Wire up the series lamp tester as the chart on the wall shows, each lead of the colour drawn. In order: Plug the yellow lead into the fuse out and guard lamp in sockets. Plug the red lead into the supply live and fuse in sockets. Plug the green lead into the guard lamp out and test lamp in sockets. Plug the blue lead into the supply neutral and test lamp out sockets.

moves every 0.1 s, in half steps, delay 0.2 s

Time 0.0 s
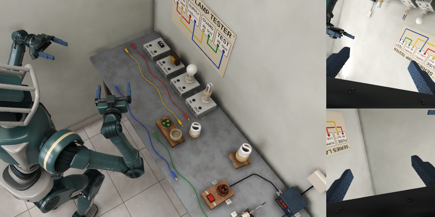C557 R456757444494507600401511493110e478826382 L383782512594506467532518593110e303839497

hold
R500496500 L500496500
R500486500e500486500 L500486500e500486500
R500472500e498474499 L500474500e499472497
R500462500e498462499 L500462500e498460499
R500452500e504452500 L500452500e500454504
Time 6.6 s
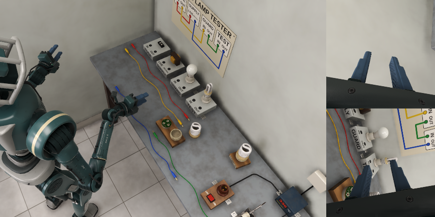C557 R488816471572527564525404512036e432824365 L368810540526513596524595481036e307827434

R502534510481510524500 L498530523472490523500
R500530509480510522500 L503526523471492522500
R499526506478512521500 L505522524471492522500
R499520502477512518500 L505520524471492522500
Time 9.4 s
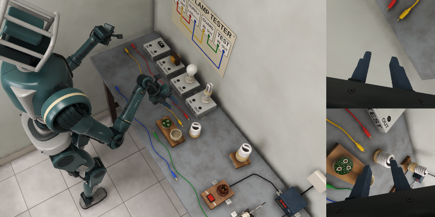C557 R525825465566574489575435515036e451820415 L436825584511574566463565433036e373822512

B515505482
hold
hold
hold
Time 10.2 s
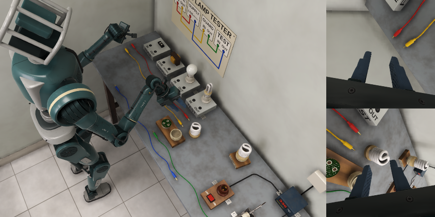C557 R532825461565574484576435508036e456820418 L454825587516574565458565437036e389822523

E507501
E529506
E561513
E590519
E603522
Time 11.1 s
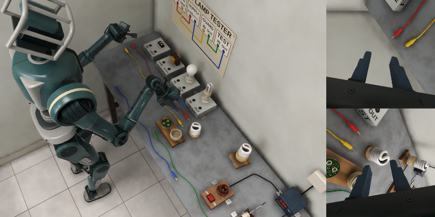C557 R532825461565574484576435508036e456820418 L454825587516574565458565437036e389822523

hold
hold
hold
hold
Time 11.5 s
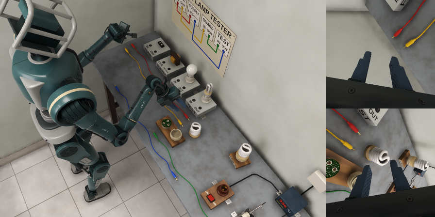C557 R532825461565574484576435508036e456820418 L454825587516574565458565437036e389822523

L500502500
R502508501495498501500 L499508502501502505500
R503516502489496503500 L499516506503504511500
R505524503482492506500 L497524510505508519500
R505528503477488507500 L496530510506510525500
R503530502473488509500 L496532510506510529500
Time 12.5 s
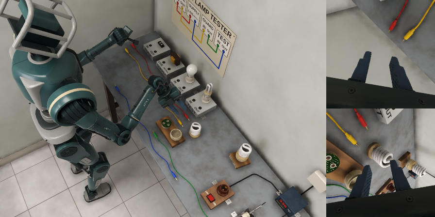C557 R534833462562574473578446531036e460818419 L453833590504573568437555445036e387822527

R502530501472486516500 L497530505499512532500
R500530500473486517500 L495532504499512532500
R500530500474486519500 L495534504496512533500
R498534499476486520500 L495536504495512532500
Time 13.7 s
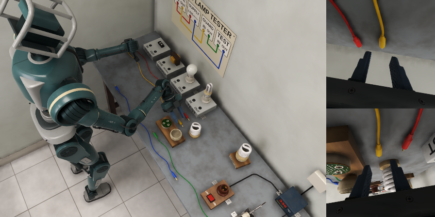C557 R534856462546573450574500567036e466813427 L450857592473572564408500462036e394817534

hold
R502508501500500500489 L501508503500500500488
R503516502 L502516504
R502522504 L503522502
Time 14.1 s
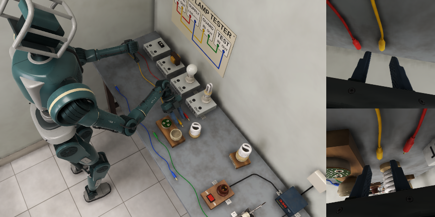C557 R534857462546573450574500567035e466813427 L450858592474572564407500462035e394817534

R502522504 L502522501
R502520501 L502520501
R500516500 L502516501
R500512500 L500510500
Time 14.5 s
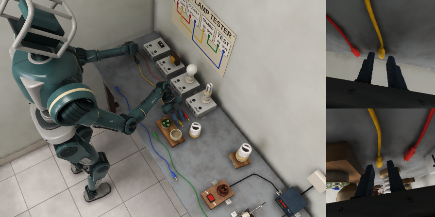C557 R534861462546573450574500567025e466812429 L451863592474572564408500462024e395816533

R500508500 L500506500
hold
hold
R500504500502500501475 L500504500500500500476
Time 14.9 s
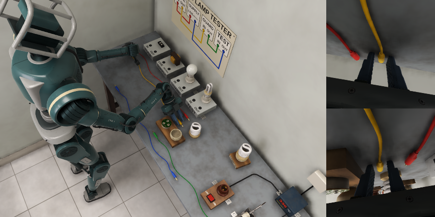C557 R534863462546573450574500567025e466812430 L451864592474572564408500462024e396816533

hold
L502504501
R503504502500500500500
hold
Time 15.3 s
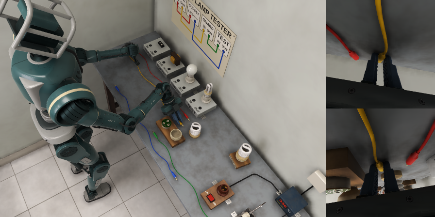C557 R534863462546573450574500567012e466812430 L451864592473572564408500462012e396816533

hold
R499488502 L500488500498500499500
R496470502 L499470497
R493452503504502493500 L499452495502496492500
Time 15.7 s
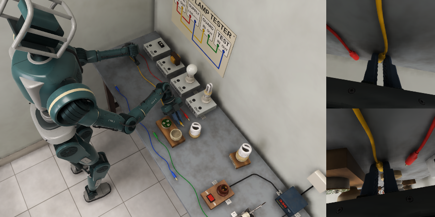C557 R534863462546573450574500567011e466812430 L451864592473572564408500462011e396816533

R491444504509506485500 L498444492508494484500
R492448505516508477500 L500446493512490477500
R494458506520508475500 L501456494515488472500
R497464505523508474500 L502464492514490469500
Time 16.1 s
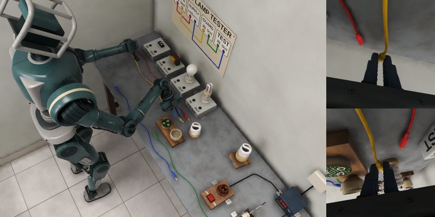C557 R533852463550572453575491565011e465813427 L451854591478572566409510459011e393818533

R497468505523508474500 L502466492513490468500
R496470507525508475500 L501470494509490466500
R496474507526508476500 L503474495508490467500
R495476504529506480500 L503474495506490466500
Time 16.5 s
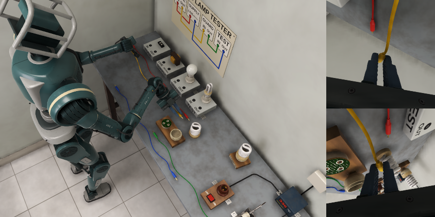C557 R532845465561569462575465557011e462817421 L451846590489569572418535454011e388821530

R496476507529506480500 L504476493505492465500
R496478507529506483500 L503478495505492465500
R495480509531506484500 L503480495503492464500
R494482506533504485500 L504480493500492465500e485510475
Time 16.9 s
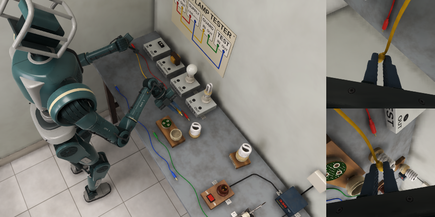C557 R530839466570566473570443543011e458819417 L452840588501566575433556451011e384823527

R494482506533504488500 L504480493498492466500
R494482506534504490500 L501482494498492466500
R493482507533504492500 L501482494496492465500
R493484507535504493500 L502482492493492465500
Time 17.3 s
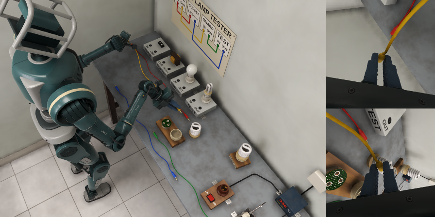C557 R529835467576564487565428524011e453822412 L453836587514564575454571447011e380825523

R492484509535504496500 L504484490492494467500
R492486509534504498500 L504484493489494468500
R493486507535504500500 L502486492488494467500
R493486507536504503500 L503486490485494467500
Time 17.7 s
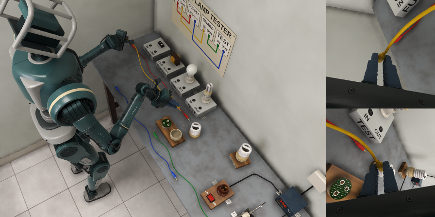C557 R528831469578562501562422501011e448824409 L454832585526563573477578442011e377826518

R490484508535502505500 L504486490484492469500
R489486510534502506500 L504486490484492469500
R489488507535504507500 L501486491484494469500
R489486507534504509500 L501486491481494470500
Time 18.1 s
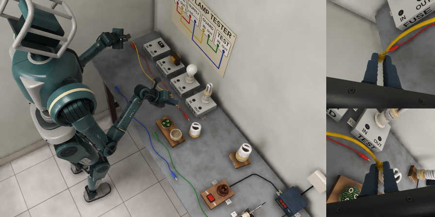C557 R526828471577562516564426479011e443825408 L454829583537563568499573432011e376827514

R489486507533504511500 L502486489480494471500e497500493
R488488509532504513500 L503486488477494472500e491500506
R488488509534502514500 L502488489476494474500e495500501
R488486509533502515500 L502488489475494475500e502500492
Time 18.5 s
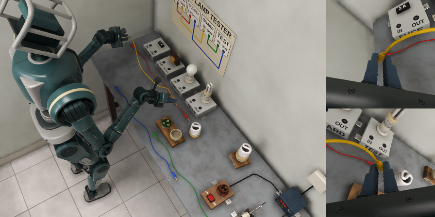C557 R523825473573562529568439459011e439827408 L455825581549562561518561423011e375827510

R486488508532504517500 L501488487475494475500e499500497
R485488509529504518500 L501486487474492477500e494502506
R483488508528504519500 L501486487474492477500e498500503
R483488508529504522500 L500488484471494478500e498500503
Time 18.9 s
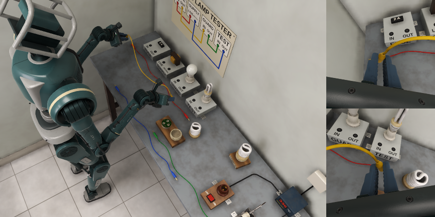C557 R521823474567561541573457447011e435827409 L455823579557563553531543415011e374827510

R480488509528502524500 L502488482470494480500e493500507
R480486509524502522500 L500488484472494481500e498500503
R480488509521502520500 L499488483474494484500e498500503
R484492507516502517500 L499490486480496488500e496500507
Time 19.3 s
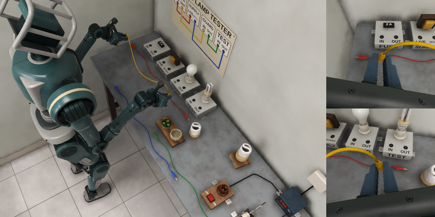C557 R516819476557562554576484437011e433827412 L455820575565563542542516411011e373827511

R488494504511502513500 L499494490485498493500e495500509
R493496503 Le497500505
L501498498
L501500498500500500500
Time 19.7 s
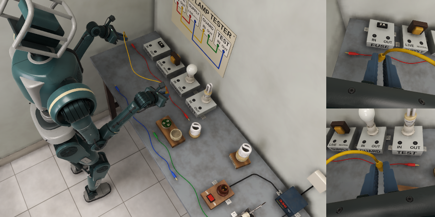C557 R513818478551562560576500435011e431827415 L455818572569563535545500411011e373827512

L500500500
hold
hold
hold
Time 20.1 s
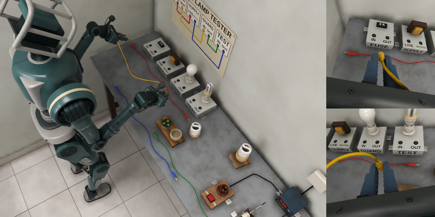C557 R513817478551562560576500435011e431827416 L455818572569563535545500411011e373827513

hold
hold
hold
hold
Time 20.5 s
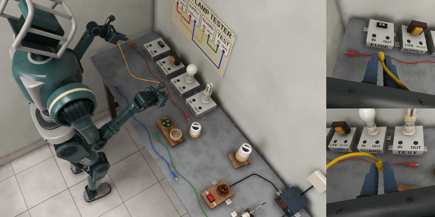C557 R513818478551562560576500435011e431827416 L455818572569563535545500411011e373827513

hold
R501502510 L513504501
R503506523 L530508504
R508508537 L553514509
R513510552e515496521 L572520513
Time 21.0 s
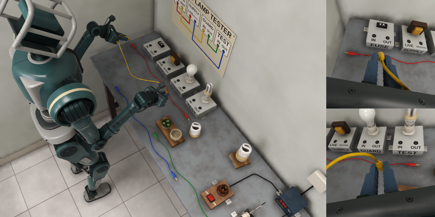C557 R513818479551562560576500436011e432827416 L456818572569563535545500411011e373827513

R514516565e526496518 L581528517499500506500
R516520573e524494526 L581532517494500513500
R518522574 L568532516489500522500
R520522575e527488533 L553532513486500527500
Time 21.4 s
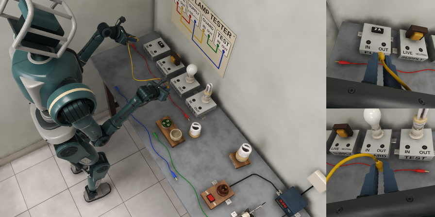C557 R515820489551562560576500435011e435826421 L470823575568565535545500411011e383825516

R521526574499500502500e539486524 L543530510485500528500
R524530568498500503500e537482532 L537528509486498531500
R526534565498500503500e529480541 L531526510486498531500
R526536565495500504500 L527526509486500531500
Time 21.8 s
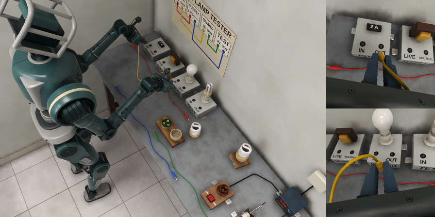C557 R520826506550562560576500435011e442824428 L483830578555579528546499411011e398818524

R528542562495502504500 L524526510484500530500
R531544556495500504500 L526528511485500528500
R530546544495500504500 L526532511488500528500
R524542533 L525536513491500523500
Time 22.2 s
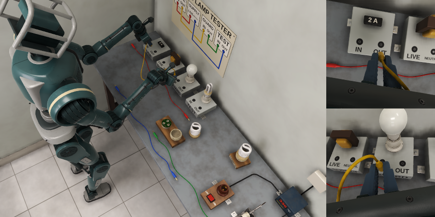C557 R526834520549566557576500435011e448819437 L490836580534592518546500411011e411807531

R518534520 L520534512494500513500
R511524509 L515528509
R505512503 L508516502
L502506501
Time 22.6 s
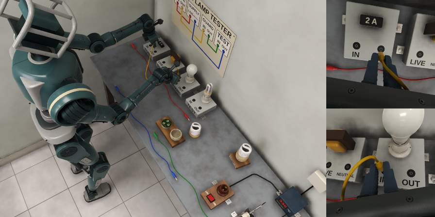C557 R531842528548568556576500435011e453814443 L495842582520597511546500411011e421792538

hold
L500500500
hold
hold
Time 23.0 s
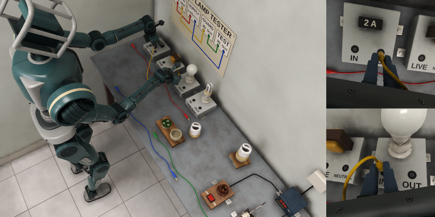C557 R532844529548568556576500435011e454813444 L496845583519598510546500411011e422790539

hold
hold
hold
hold
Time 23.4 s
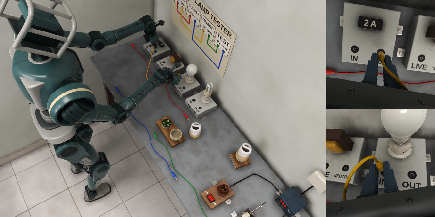C557 R532844529548568556576500435011e454813444 L496845583519598510546500411011e422790539

hold
R499506497 L501508498
R500514496499500502500 L502516497499498502500
R501516498 L501518498
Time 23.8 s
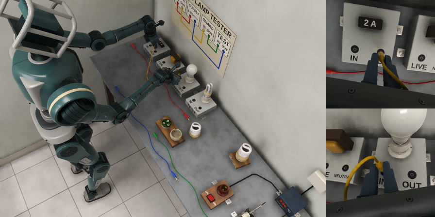C557 R532844529548568556576500435011e454813444 L496845583519598510546500411011e422791539

R503514499 L500514500
R500516500 L500516500
R500518500 L500520500
R500518500 L500522500
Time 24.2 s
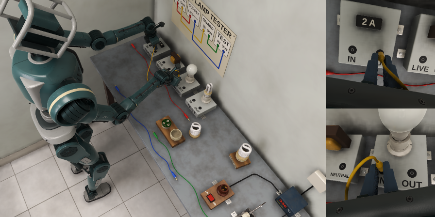C557 R532847528547568556576500435011e454813443 L497848583519598510547500412011e423789539

hold
L496522500
hold
hold
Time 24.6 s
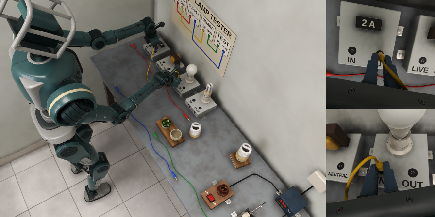C557 R532849528548567556576500435011e454813443 L497848583519598511547500412011e423789539

L498508499
L500498500499498502500
L498494499
L495498497
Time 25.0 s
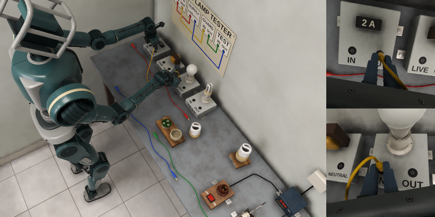C557 R532849528548567556576500435011e454813443 L497848583519598510547500412011e423789539

L495506497
L500510500
L502514501
L500518500
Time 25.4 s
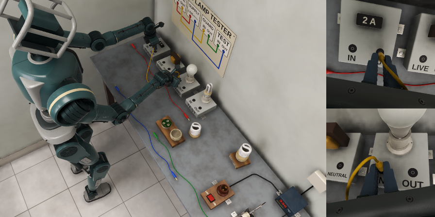C557 R532849528548568556576500435011e454813443 L496848582519598510548500412011e422791539

L498514499497500501500
hold
hold
L498506499499500502500
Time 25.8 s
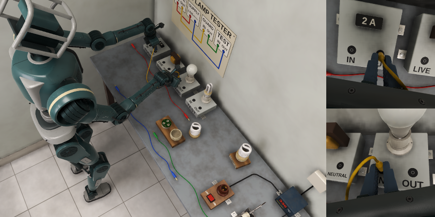C557 R532849528548568556576500435011e454813443 L497850583519598510548500412011e422790539

hold
hold
R497518498496500502500 L497514498498500503500
R496530495494500506500 L493524496497502505500
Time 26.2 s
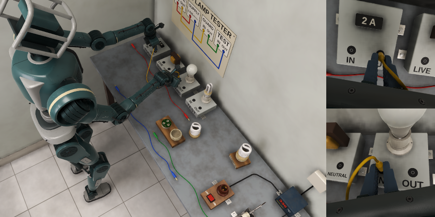C557 R532849528548568556576500435011e454813443 L497850583519598510548500412011e422790539

R494538494 L491532495
R493546493493500507500 L490538494496500507500
R491550492489500510500 L490540494
R491546492 L490536494
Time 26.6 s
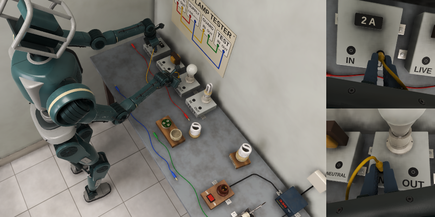C557 R532851528548568556576500435011e454813443 L497851583519598510547500412011e423789539

R492548490
R491546492
R494532494493500507500 L494524494497502505500
R497518498497500505500 L499516497498502503500
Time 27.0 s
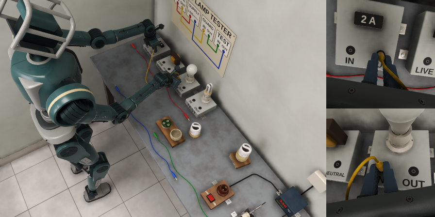C557 R532851528548568555576500435011e454813444 L496852583519598510547500412011e423788540

R500506500499500502500 L501508498500500500500
R501496503502500501500 L503502499
R501494503 L503500499499500497500
hold
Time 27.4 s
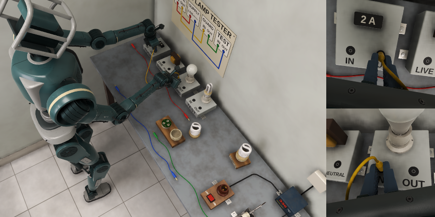C557 R532851528548568555576500435011e454813443 L496852583518598510547500412011e423789539

hold
L504498500
L504496500
hold
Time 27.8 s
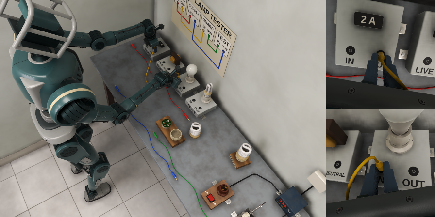C557 R532851528547568555576500435011e454813443 L496852583519598510547500412011e422790539

hold
hold
R500500500500500500500
hold
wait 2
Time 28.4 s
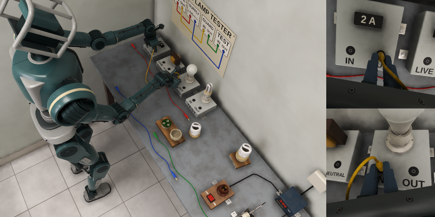C557 R532851528547569555576500435011e454813444 L496852583518598510547500412011e422790539

R500500500500500500500
hold
hold
L504494500501500498500
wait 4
R500500500500500500521 L504496500501500498521
hold
hold
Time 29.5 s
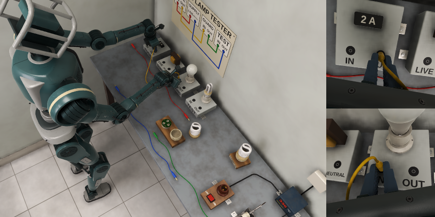C557 R532851528547569555576500435011e454813444 L496852583518598510547500412011e423789539

hold
L498498499
R496494495501500498500 L494486499
R494486491504500498500 L490472497
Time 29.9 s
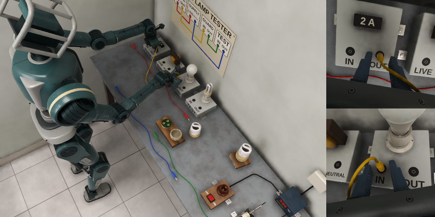C557 R532851528547569555576500435032e454813444 L497852583519598510547500412032e423789539

R490478482 L489464498504506493500
R489476472 L488464500510512487500
R491476469494498494500 L489470503514518485500
R494478468488498488500 L493478503516522482500
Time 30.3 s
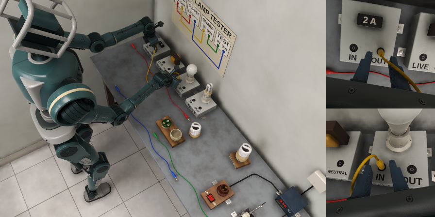C557 R531848526548568556576501435032e452815441 L495846582521597511545500411032e420794537

R497482470485498486500 L495484504520522479500
R498484473482496487500 L495486504521520480500
R500488474481496486500 L495486504521520480500
R501488475481498486500 L497486505523520481500
